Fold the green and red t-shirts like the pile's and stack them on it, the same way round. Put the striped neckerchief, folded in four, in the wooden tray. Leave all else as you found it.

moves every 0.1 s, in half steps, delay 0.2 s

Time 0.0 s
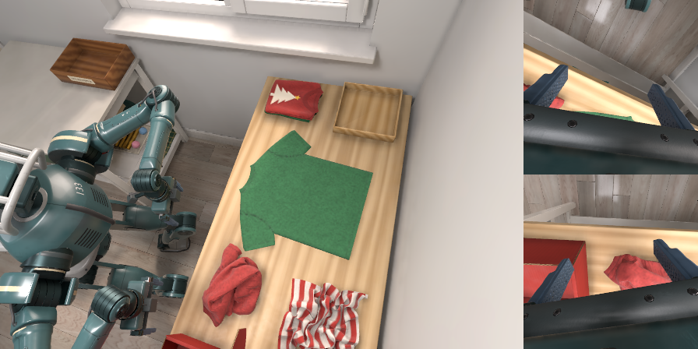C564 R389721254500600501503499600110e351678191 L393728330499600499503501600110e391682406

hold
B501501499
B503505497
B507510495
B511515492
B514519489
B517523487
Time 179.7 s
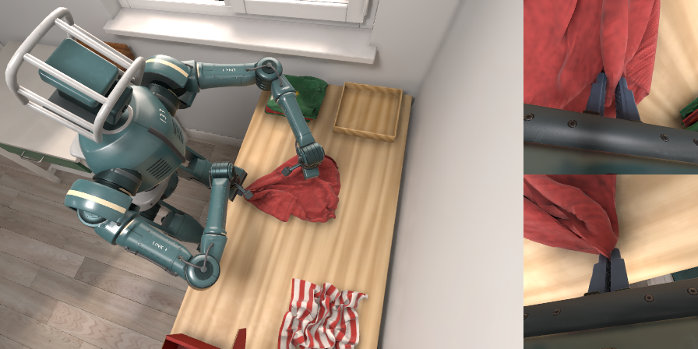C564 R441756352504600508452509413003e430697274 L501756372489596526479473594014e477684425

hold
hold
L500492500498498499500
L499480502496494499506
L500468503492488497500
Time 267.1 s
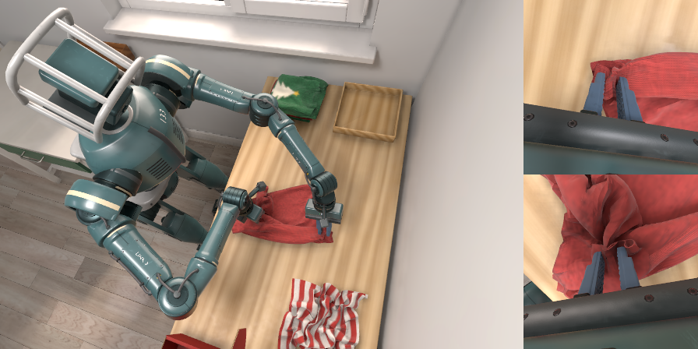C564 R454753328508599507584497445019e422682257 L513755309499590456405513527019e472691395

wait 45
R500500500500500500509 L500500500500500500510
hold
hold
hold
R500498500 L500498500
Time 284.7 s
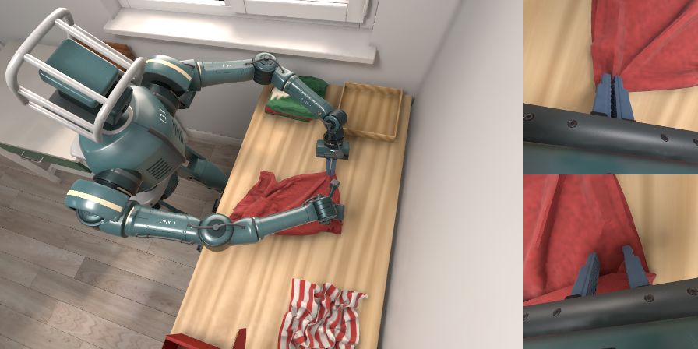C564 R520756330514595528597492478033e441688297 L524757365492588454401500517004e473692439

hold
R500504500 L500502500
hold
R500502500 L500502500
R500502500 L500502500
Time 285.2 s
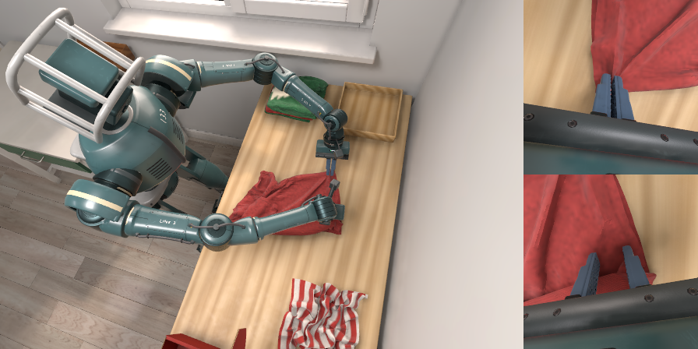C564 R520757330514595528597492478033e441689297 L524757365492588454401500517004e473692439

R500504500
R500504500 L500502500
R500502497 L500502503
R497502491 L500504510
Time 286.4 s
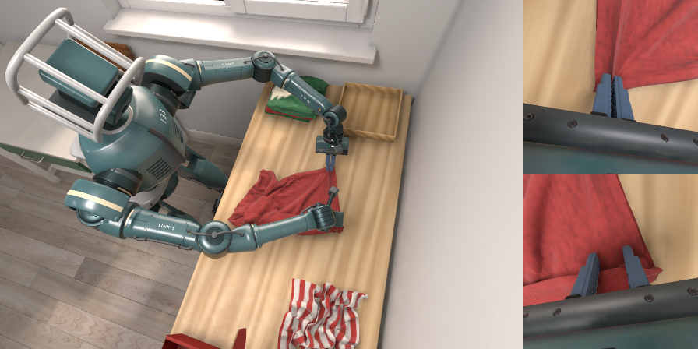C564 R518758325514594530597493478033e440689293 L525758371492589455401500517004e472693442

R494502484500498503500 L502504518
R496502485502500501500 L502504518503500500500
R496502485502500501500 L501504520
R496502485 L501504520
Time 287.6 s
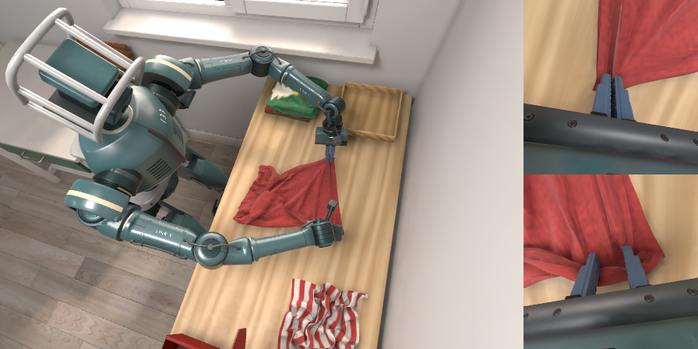C564 R515758316511594533598496479033e438690286 L525759380493590458401500517004e470692448

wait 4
R500500500503500500500
R500500497506500499500 L501502506
R501502496507500497500 L501502508
R502500497509500497500 L501502508
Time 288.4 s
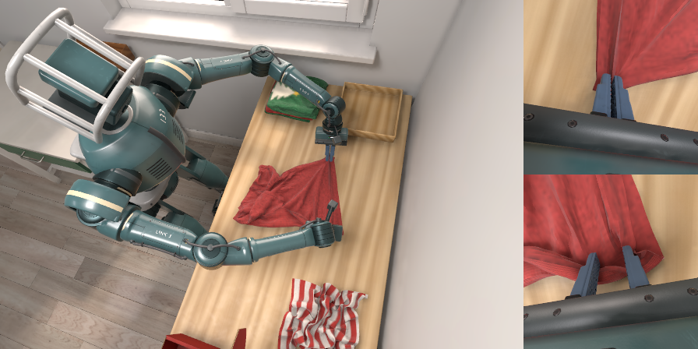C564 R515758316511594533598496479033e437690285 L525759381493590458401500517004e470692448

R501500496509500497500 L501502508
R501502496509500497500 L501502508
R501502496509500497500 L503502507502502501500
R501502496508500499500 L503502507
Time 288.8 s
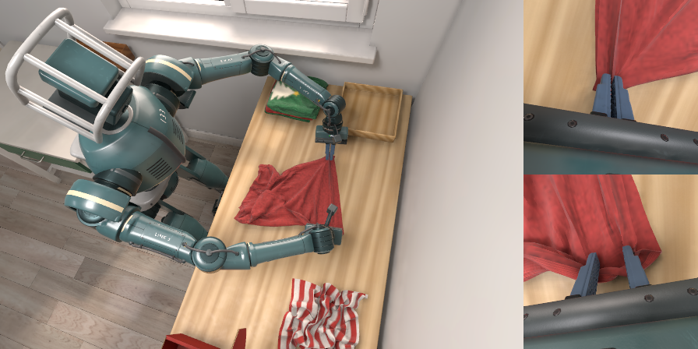C564 R515758315513591539598496479033e436691283 L525759382493590458401500517004e470691449

R502502494508500499500 L503502507
R502502494507500497500 L501502508
R500502493507500497500 L501502508
R499502494509500497500 L501502508
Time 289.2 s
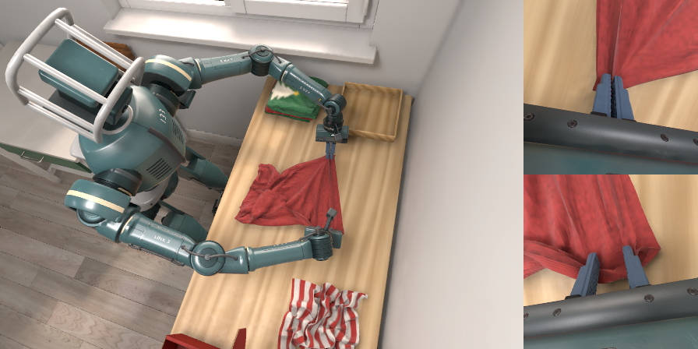C564 R516758314514588545598495478033e435693281 L526759383492591458402500518004e470691448

L501502508
R500504497503500500500
R501504498
L502502501
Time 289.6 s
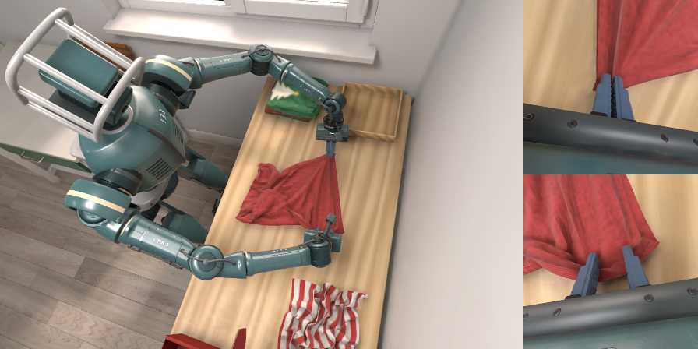C564 R516758313516585550597495478033e434694279 L526759384492591458402500517004e470691449

hold
hold
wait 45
R496504499 L498500499
R488504499500500500500 L495500497500500500500
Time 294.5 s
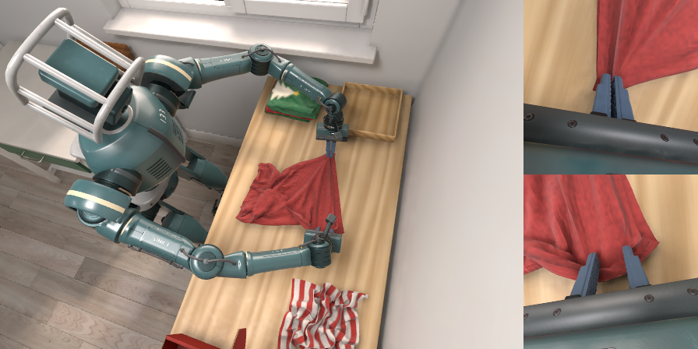C564 R516758313516584551597495478033e434694280 L526759385492591458402500517004e470691449

R483504500503502500500 L490500493497502500500
R479504502503502500500 L487498491494504501500
R478504504504502501500 L485498490492504501500
R478504504506502499500 L487496491492504501500
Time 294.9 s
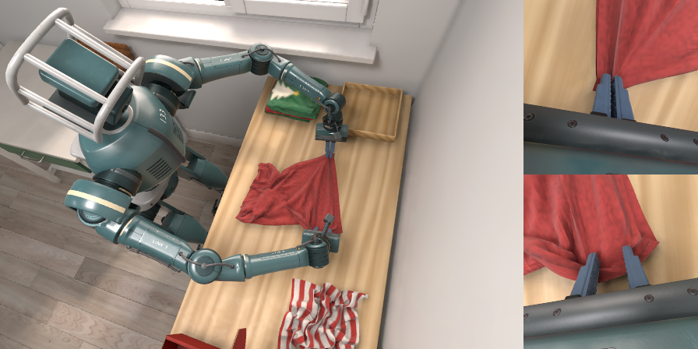C564 R514758314517584552597495477033e432695276 L525759384492590458402500518004e469692450

R483504503507502500500 L492496494493502503500
R492502501510502500500 L497496498494502501500
R497498500511500498500 L498498499494502501500
R497492500515500496500
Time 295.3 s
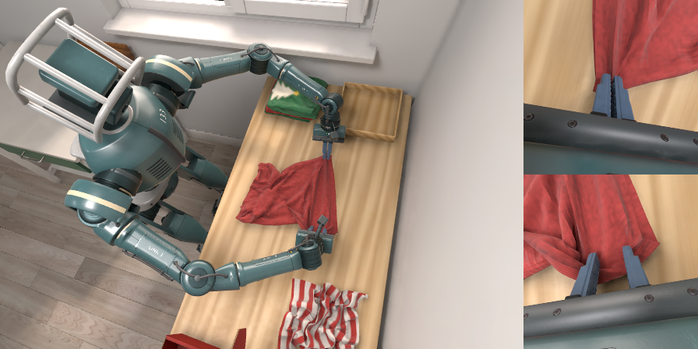C564 R510758314518581555597495475033e428696270 L522758382490588453402500520004e468692451

R500486500516500494500 L500498500497500500500
R503480500516500494500 L500496500
R503476500515500496500 L500496500497500500500
R504478498512500496500
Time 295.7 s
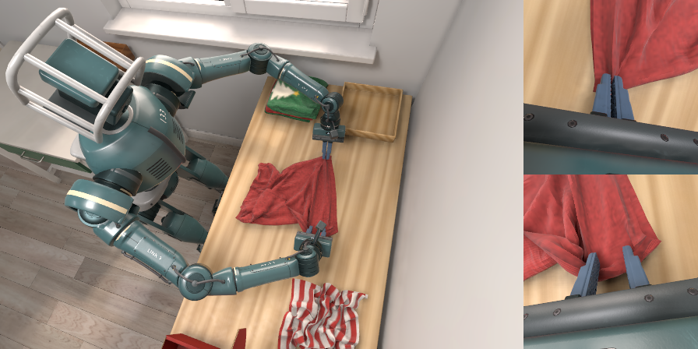C564 R509756314521575563596495474033e426698268 L522757382489586450402500521004e468693452

R504484498508500499500
R503490500506500499500
L500500500
R500498500
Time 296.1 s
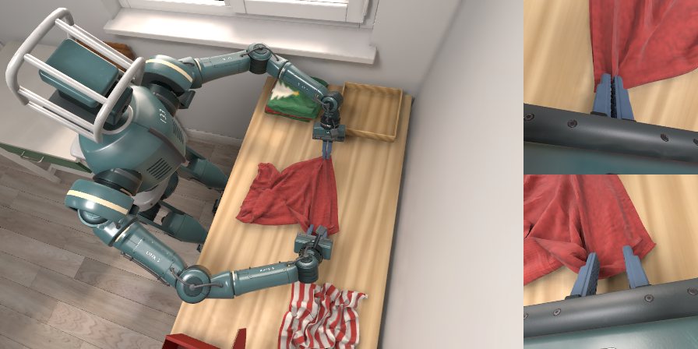C564 R510752314523568569596495474033e425699267 L522757382489585449402500520004e468693452

hold
hold
R503502500
R510512500500500503500
R519524501501498506500
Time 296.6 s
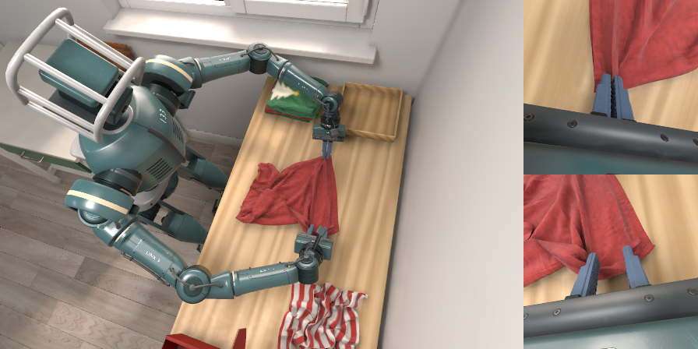C564 R510751314523567570596495474033e425699267 L522757382489586449402500520004e468693452

R522530503503498507500
R522526503503500507500
R513518502
R504512501
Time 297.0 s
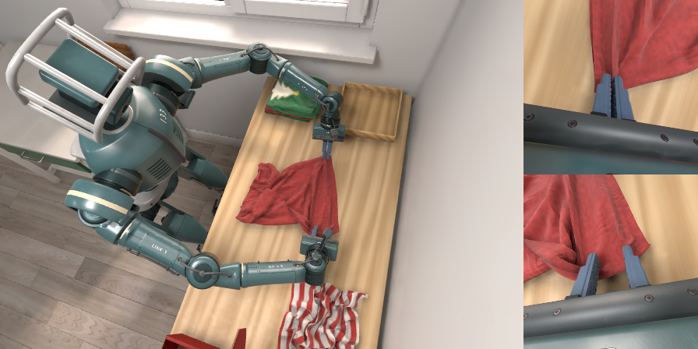C564 R514756314520567571597499474033e430700275 L522757382489586449402500520004e468693452

R500512497
R498512499
hold
hold
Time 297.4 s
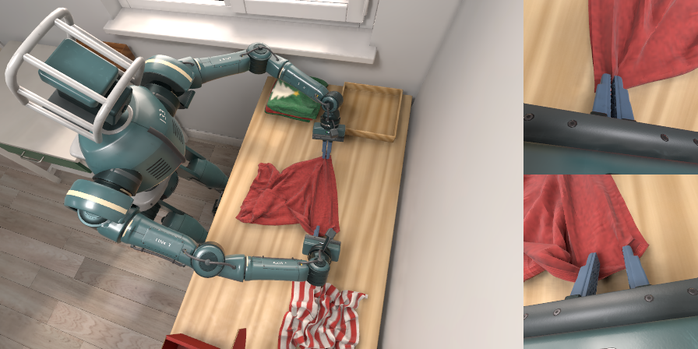C564 R515757314520567572597499474033e433700282 L522757382489586449402500520004e468693452

hold
R498510499499500502497
hold
hold
hold
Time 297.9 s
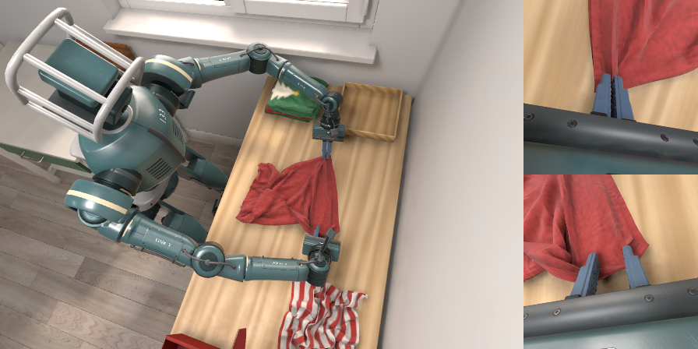C564 R516757314520567572597499474030e433700282 L522757382489586449402500520004e468693452

R498510499499500502497
hold
R498510499498500503497
hold
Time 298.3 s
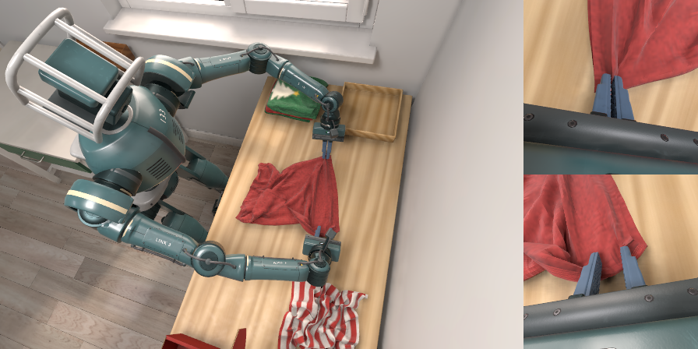C564 R516757314520566572597499474027e433700283 L522757382489586449402500520004e468693452

R496510499497500500497
hold
R496510499499500502497
hold
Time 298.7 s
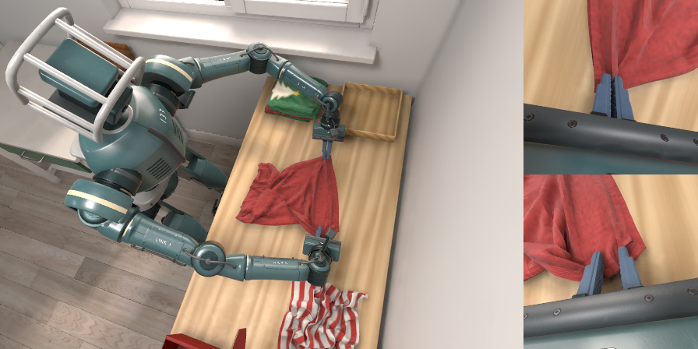C564 R516757314520567572597499474022e433700283 L522757382489585449402500520004e468693452

R498510499498500503497
hold
R496510499499500502492
R496510499499500502492
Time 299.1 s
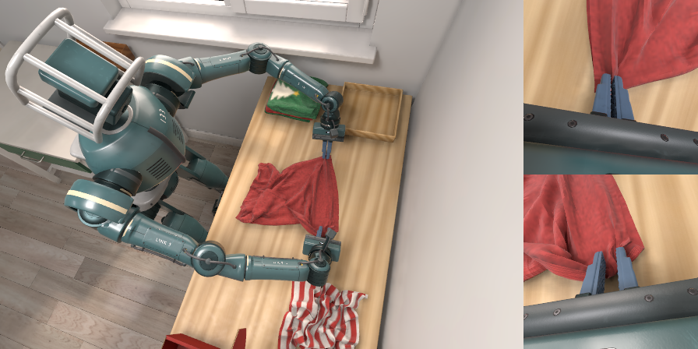C564 R516757314520567572597499474016e433700283 L522757382489586449402500520004e468693452

hold
hold
hold
hold
hold
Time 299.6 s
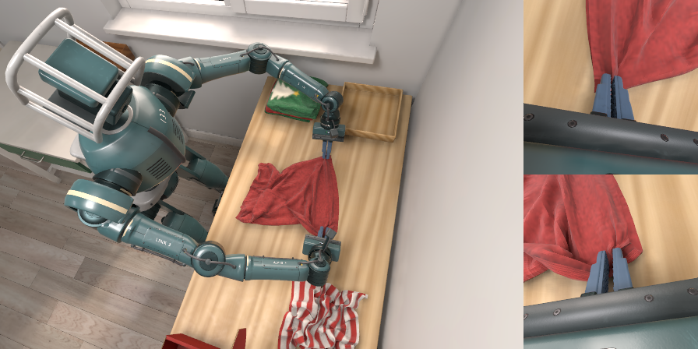C564 R516757314520567572597499474008e433700283 L522757382489585449402500520004e468693452

hold
hold
hold
R498512499
hold
R497510498
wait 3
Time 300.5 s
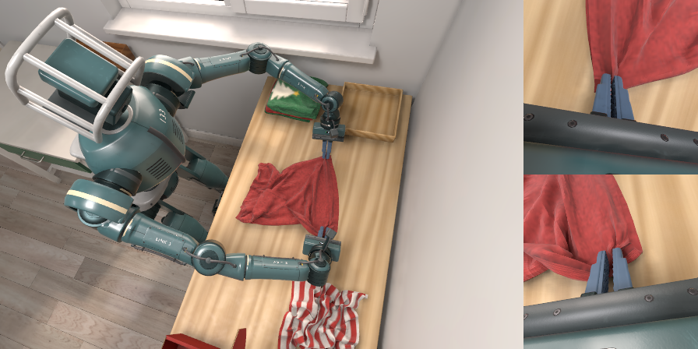C564 R516757314520567572597499474008e434700283 L522757382489585449402500520004e468693452

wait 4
R497512498
hold
hold
R498510499
hold
hold
hold
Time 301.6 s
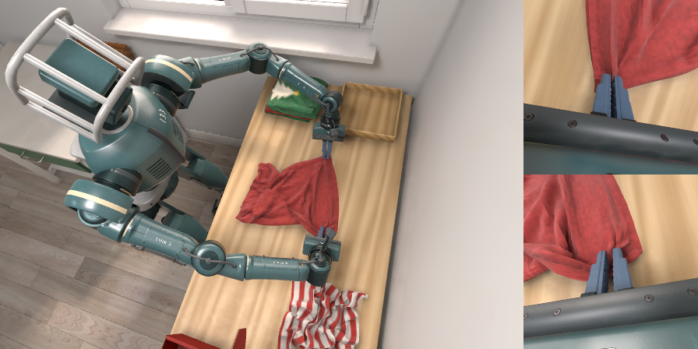C564 R516757314520567572597499474008e434700283 L522757382489586449402500520004e468693452

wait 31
R491500496494502501500 L498490496497502500500
R483490493493502500500 L494478491494502501500
R472472491490504498495 L490464486493502503500
R466456493487504498500 L484454484493504503500
R459446493487504498500 L481446485491506503500
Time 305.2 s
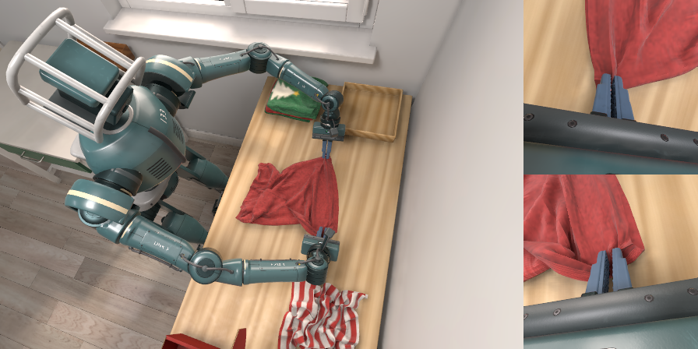C564 R514756314520569570596499474007e430700277 L522755381489584448402500521004e468692453

R453444494488504499500 L480442484489506502500
R450442495493504500500 L476440486490504500500
R448442498496504499500 L474440489494504498500
R447444499497502500500 L470440494494504498500
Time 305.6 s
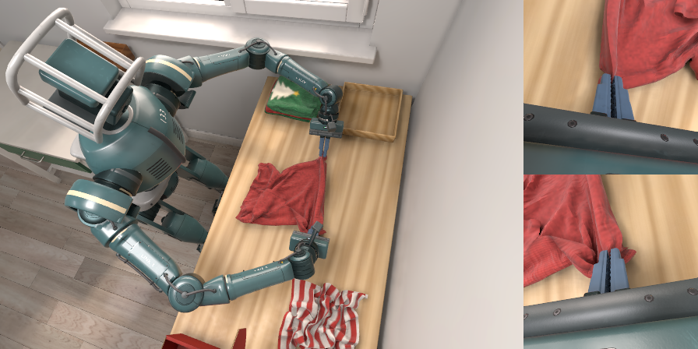C564 R505746312523575563596495471003e421694260 L518744378485581443403500524004e467690456

R447446499499502502500 L467440494494504498500
R447446499499502502500 L466440496494504498500
R448444501499502502500 L466440493494506498500
R451442500 L465438495494504498500
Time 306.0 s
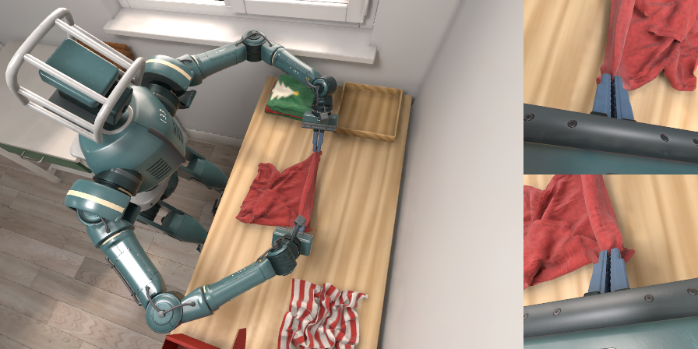C564 R494734312524576560595495468003e412687249 L512731376485578439404503527004e465686461

R453440497500500503500 L465440495497502500500
R456438496502498504500 L462438495498502503500
R458438497 L460436494e494472513
R459438496503498502500 L457438495498502503500
